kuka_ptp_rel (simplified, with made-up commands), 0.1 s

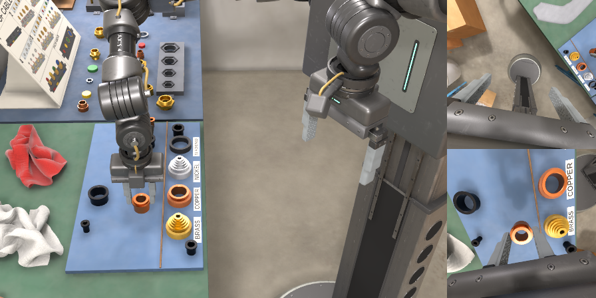R joints 83 36 -114 98 -66 -10 -84, 482 -288 95, -2 -5 -100, -83 55 -1, 41. L joints 133 24 -96 131 -70 36 -158, 362 136 465, 0 0 -100, 0 -100 0, 110. Torso joints 904. Camera 895 547 1020, -47 -60 -65, -80 60 2

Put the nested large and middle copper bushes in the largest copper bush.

R: PTP_REL {A1 -0.69, A2 1.14, A3 -0.43, A4 4.15, A5 -0.63, A6 -2.38, A7 2.83}
R: GRIP(30.6)
